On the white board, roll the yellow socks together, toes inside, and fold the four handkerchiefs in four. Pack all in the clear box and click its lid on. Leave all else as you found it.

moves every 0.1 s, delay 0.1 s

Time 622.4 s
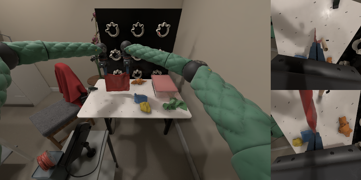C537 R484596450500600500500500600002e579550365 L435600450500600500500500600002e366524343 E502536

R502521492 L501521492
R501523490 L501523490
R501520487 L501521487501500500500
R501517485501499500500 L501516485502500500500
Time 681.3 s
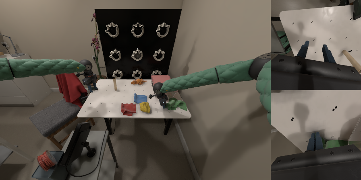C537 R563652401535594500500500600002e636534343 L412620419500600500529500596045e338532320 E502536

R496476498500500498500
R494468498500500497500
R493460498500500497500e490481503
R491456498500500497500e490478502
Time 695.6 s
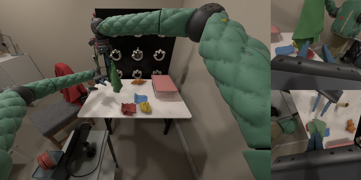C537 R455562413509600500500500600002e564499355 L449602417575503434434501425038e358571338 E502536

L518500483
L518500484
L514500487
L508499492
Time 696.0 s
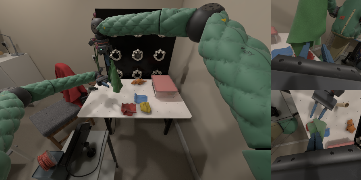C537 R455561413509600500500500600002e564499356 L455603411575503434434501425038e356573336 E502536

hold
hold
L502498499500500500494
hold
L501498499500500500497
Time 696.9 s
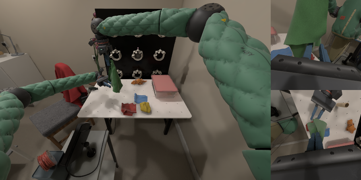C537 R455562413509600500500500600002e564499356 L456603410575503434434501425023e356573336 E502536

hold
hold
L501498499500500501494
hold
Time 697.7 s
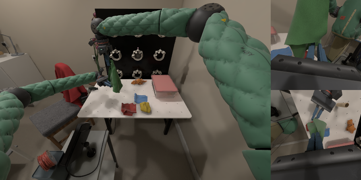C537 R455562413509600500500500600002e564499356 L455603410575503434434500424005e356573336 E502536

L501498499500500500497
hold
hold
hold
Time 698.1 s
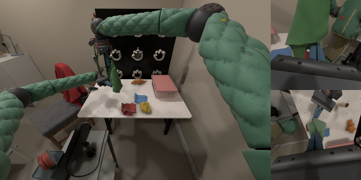C537 R455562413509600500500500600002e564499356 L455603410575503434434500424002e356573336 E502536

hold
L501499498500500500504
hold
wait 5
R501500499500500504500 L497500500502498505500
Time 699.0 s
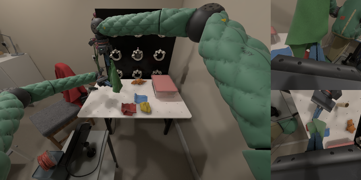C537 R455562413509600500500500600002e564499356 L455603410575503434434500424002e356573336 E502536

R500502499500500508500 L492503500504496510500e497490499
R501505500500500510500 L485504500505494513500e492486496
R501507500501500511500 L480505501506494514500e491486495
R501508501500500511500 L477506502506494513500e491488494
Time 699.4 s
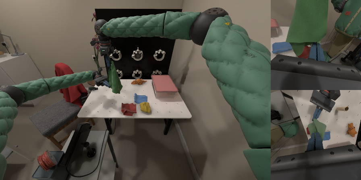C537 R455564414496600500500500600002e572503357 L450606411578519440440495420002e350567332 E502536

R500508501500500511500 L478505502505495513500
R500507502500500510500 L478504503505495513500
R500507502500500510500e508519506 L480501504505495513500
R500506503500500510500 L481499504505494513500
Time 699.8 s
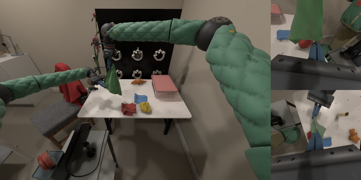C537 R455568415482598500500500600002e579509358 L441608412577537448447490416002e345561328 E502536

R499505504500500510500 L482497505505494512500
R499506504500500510500 L482497506505495512500
R500506505501500510500 L482497507504495512500
R500507506501500510500 L481497507504495513500
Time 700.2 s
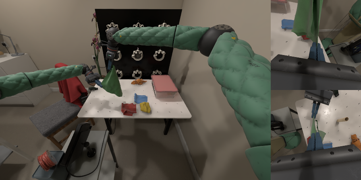C537 R454571417469595500500500600002e585515360 L433608415573553457456488411002e341555325 E502536

R499506506500500510500 L482496507505495513500
R499505506500500510500e499519506 L483495507505495513500e501486501
R499506506500500511500e505529505 L482494508505494513500e501485503
R498505507500500511500 L482492509505494513500
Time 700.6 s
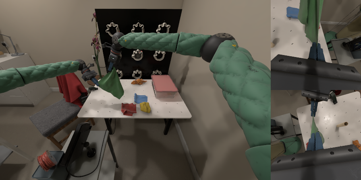C537 R453574420456590500500500600002e590522360 L425606419565567466465486407002e339548322 E502536

R499508508500500511500 L482492510506494514500
R497506510500500510500 L484490511505495514500
R497507510500500510500 L484490511505495513500
R497506511500500511500 L484488512505495513500
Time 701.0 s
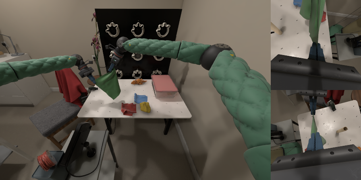C537 R451577425443582499500501600002e593533361 L418603424554581475475487404002e338542320 E502536

R497506511501500511500 L484488512506494514500
R497507513501500511500 L485487514505494514500
R496508515500500511500 L485486516505494514500e512484511
R496509518500500511500 L485483519505494514500
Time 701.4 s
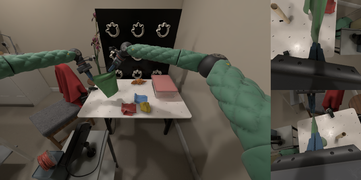C537 R449582432430571499499500600002e595545362 L410598431537592487487491401002e339535321 E502536

R495509519500500511500 L485482520506494514500
R495509518500500511500 L486482520506495514500
R495508517500501511500 L487483518505495514500
R496504513501501511500 L490486513505494514500
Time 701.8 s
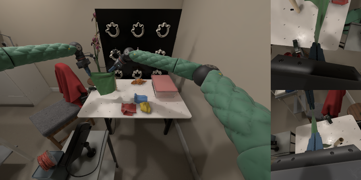C537 R446586439420560499500501600002e592557362 L404592439520598495495496400002e343528323 E502536

R497501508501500510500 L492490509505494513500
R499499503500500507500 L496494504504496509500
hold
L500498499
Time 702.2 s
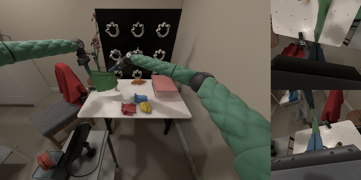C537 R445586441415553500500500600002e592565362 L402590441509600500500500400002e344524324 E502536

R501498498
L500498499
hold
hold
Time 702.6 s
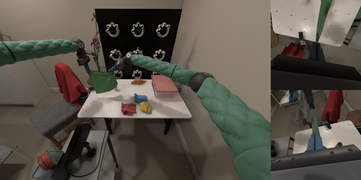C537 R445586441415553500500500600002e592565362 L402590441510600500500500400002e345524324 E502536

hold
hold
hold
hold
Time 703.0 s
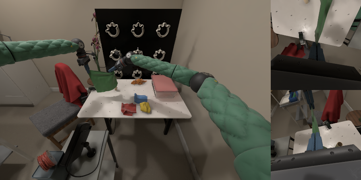C537 R445586441415553500500500600002e592565362 L402590441510600500500500400002e345524324 E502536

hold
hold
hold
hold
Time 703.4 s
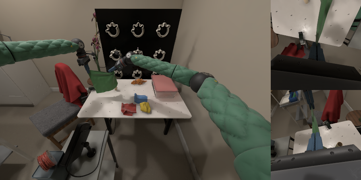C537 R445586441415553500500500600002e592565362 L402590441510600500500500400002e345524324 E502536

hold
hold
hold
hold
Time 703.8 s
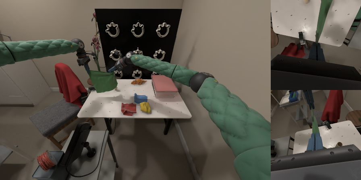C537 R445586441415553500500500600002e592565362 L402590441510600500500500400002e345524324 E502536

hold
hold
hold
hold
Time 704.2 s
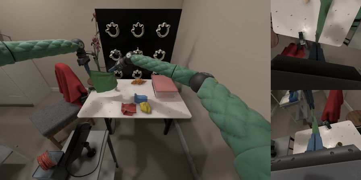C537 R445586441415553500500500600002e592565362 L402590441510600500500500400002e345524324 E502536

hold
hold
hold
hold
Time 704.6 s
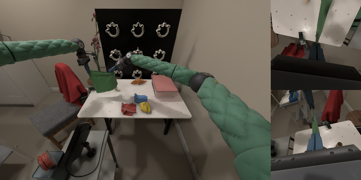C537 R445586441415553500500500600002e592565362 L402590441510600500500500400002e345524324 E502536

hold
hold
hold
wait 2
R502498499500500505500 L500499499
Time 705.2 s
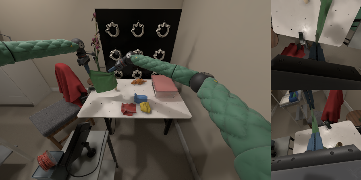C537 R445586441415553500500500600002e592565362 L402590441510600500500500400002e345524324 E502536

R502498500500500511500 L500501500
R503500502500500515500 L500503502
R504500503501500515500 L500504504
R505503504500500515500 L499505504
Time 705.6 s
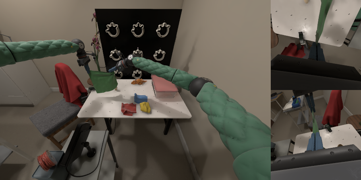C537 R445586442408540500500500600002e593578360 L402592442510600500500500400002e345525325 E502536

R505503504500500515500 L498506504
R505502504500500516500 L497505504e512504514
R505501504500500516500 L498504504
R505501503500500515500 L499502503
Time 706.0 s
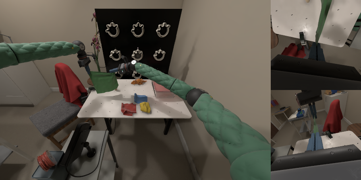C537 R447588444402519500500500600002e591595356 L401595444510600500500500400002e346525327 E502536

R505498501500500514500 L499502501
R504497500500500509500
hold
R503497499
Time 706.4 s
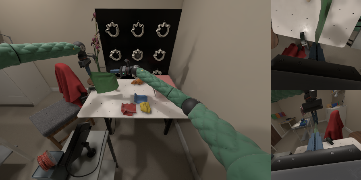C537 R447589445400504499499500600002e588604352 L401596445510600500500500400002e347526327 E502536

hold
hold
hold
hold
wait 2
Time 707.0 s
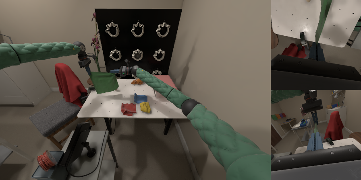C537 R447589445400504499499500600002e588605352 L401596445510600500500500400002e347526327 E502536

hold
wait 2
R503504498500500498500 L499500498
R503511496500500496500 L499503496
R503518494500500495500 L499506494
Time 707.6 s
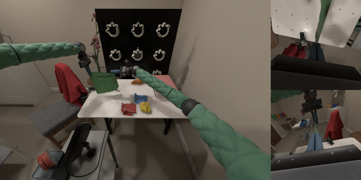C537 R447591445400506499499500600002e588605352 L401597445510600500500500400002e346526327 E502536

R502521493501500495500 L499508493
R502520490501500494500 L499509490502500501500
R503515488501500494500e504496501 L499510487504500501500
R504512484502500494500e507495500 L499510482505500500500
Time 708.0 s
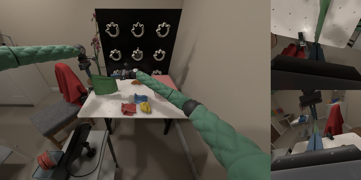C537 R447599441401513499499500600002e591605351 L401601441509600503500503400002e343528324 E502536

R504511481502500495500e508497499 L499511479505500500500
R502512478502500495500e508499498 L499512476505500500500
R503515477502500494500e510499498 L499516474505500501500
R503519473502500492500 L499520471507500501500
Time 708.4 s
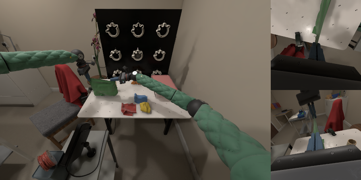C537 R447605433402519500500496600002e597603351 L401608433509599510500510400002e336530316 E502536

R503523470503500491500 L500524468510500500500
R502526468504501491500 L499527466511499500500
R502527467504501491500 L498529465511499500500e482515476
R503525470503500491500 L499528468510500500500
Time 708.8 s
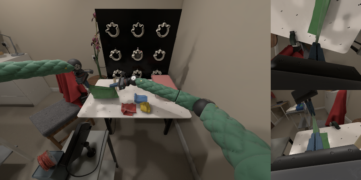C537 R447616421405530503500492600002e605600350 L401619420509597524500524403002e327536304 E502536

R503522474503500492500 L500525473509500500500
R504520478502501493500 L500523476508500500500
R503518479502501494500 L499521478509500500500
R503517479502500494500 L499521478509500500500
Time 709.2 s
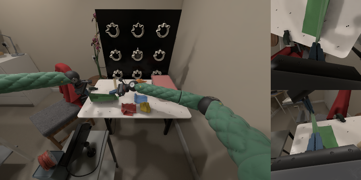C537 R446625412408538505500489599002e609595350 L401629411510593535500535407002e321541295 E502536

R503517477503500493500 L499522476508500501500
R503519474503501493500 L499525472507500501500
R502522471502501493500 L499528467507499500500e492512483
R502524469501501493500 L499531464507499500500
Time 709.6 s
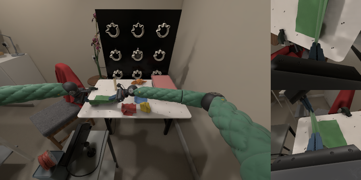C537 R446635401411546507500485599002e612588352 L401641399510588546501546411002e317547287 E502536

R503524468501501493500e497476508 L500530464507500501500
R503520473502501493500e493476509 L499524470507500501500
R503513481502501494500e492480508 L499516479506500500500
R503507489e493489505 L499508488504500500500
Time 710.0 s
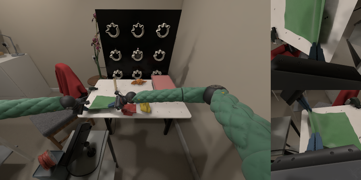C537 R446642392415552509500483599002e610578356 L401650389510584553500553415002e314552279 E502536

R504502496500500497500e497496502
R504499499500500498500 L499499498
hold
hold
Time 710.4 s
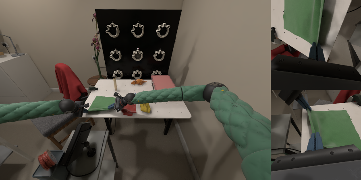C537 R446643391416553509499483599002e610576356 L401651388510583554500554416002e313552278 E502536

hold
R504498495500500499516 L498498497500499501514
R504498491500500499534 L499497495500499501522
R503497486 L499496492
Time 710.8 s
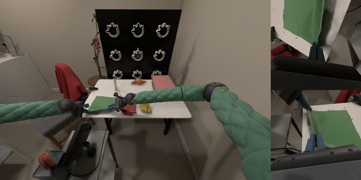C537 R447643390416553509499483599030e611576356 L401651387509584554500554416004e313553277 E502536

R501496482500501500508 L501494490500500500523
R501496480 L501492487
R502495480500500500500 L501490485500500500503
R502493482e502502499 L501488486
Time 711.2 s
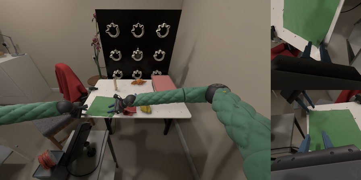C537 R447642383416554509500483599038e613579354 L401649383509584554500554416030e312553272 E502536

R503491485500500499504e502497500 L501486488500500500503
R503488492499501494500e495486505 L501483493497501500500
R503484497498502489500e488474510 L500480497493501500504
R502479502497503487500e484464513 L501477501491502500500
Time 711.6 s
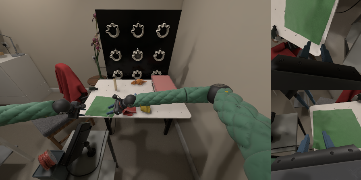C537 R448637380420560510500484599042e613574355 L401643380510586551500551414037e311552269 E502536

R503478504496503486504 L501476502490502500503
R504479505496503485500 L501479504490502501500
R505485506497502485500 L501485506490502501500
R505495509497503485500 L502493510490502500500
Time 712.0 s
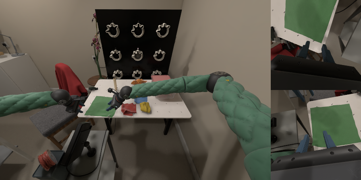C537 R450630382434575509501489599046e607558360 L401635382511592538497538408040e312549272 E502536

R505502514496503485500 L503498516490502500500e511490533
R506507519496503484500 L504502524489502500500e515488542
R508509523496503484500 L504504531489502500504e519489548
R509511526496503483500 L505505537490502500500e523491552
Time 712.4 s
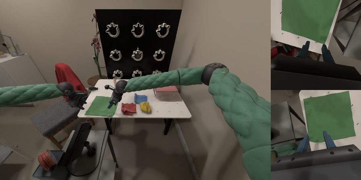C537 R452634391455589506504495600046e598551362 L402636393512597521494522403044e317545286 E502536

R508510527497503484500 L505505538490502500503e526493553
R507511525497503484500 L505506535490502500500e528496552
R508510522497504484500 L504504531490502500500
R508506516497504484500 L503502522490502500500
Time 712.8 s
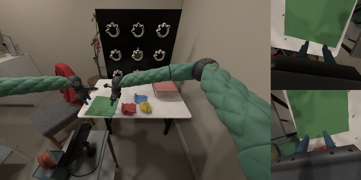C537 R455638400474596504507498600046e586546364 L403639405513599508492509401045e326542303 E502536

R506503510497503485500 L503500514490502500500
R504500504498502490500 L502499506
L501498501498501501500
L501498499
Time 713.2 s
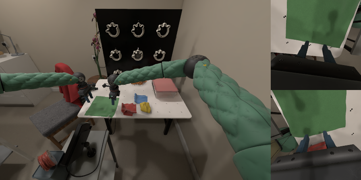C537 R456639403488599501510500599046e578543365 L404640409513599499490500401045e330542310 E502536

hold
R501501499 L501501499
R502514500 L500513500
R503526500 L501525500
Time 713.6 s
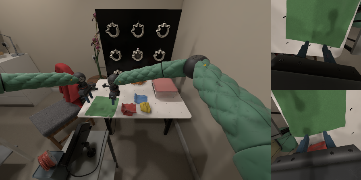C537 R457643403488599501510500599046e577545366 L404644410512599499489500401045e331542311 E502536

R503527500 L502526500
R502519500 L502519499
R501511499 L501511499
R501508498 L500508498e507505510
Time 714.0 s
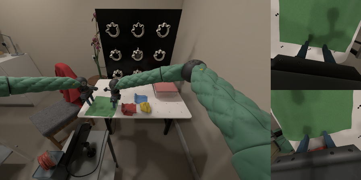C537 R457651403488599501510500599046e577550365 L404652409513599499489500401045e332546313 E502536

R501506498 L500506498
R501506499 L501505499
R500505499 L501505499
R500503500 L501503500
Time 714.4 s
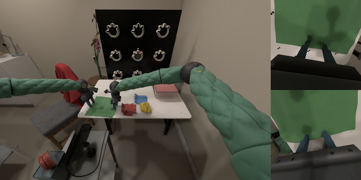C537 R457654403488599501510500599046e576552366 L404655410512599499489500401045e333547314 E502536

hold
hold
hold
R501501499500500500490 L501502499500500500494
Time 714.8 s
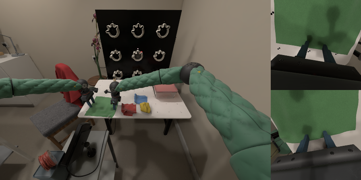C537 R457654404488599501510500599046e576553366 L404655410512599499489500401045e333547315 E502536

R501501499500500500490
hold
R501501498500500500504
R501501498500500500497 L501502498500500500494
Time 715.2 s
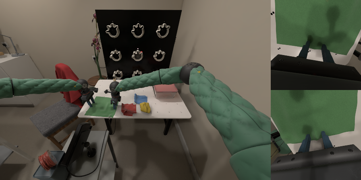C537 R457654404488599501511500599040e576553366 L404655410512599499489500401039e333547315 E502536

hold
hold
hold
R501501499500499500493 L500501498500500500494
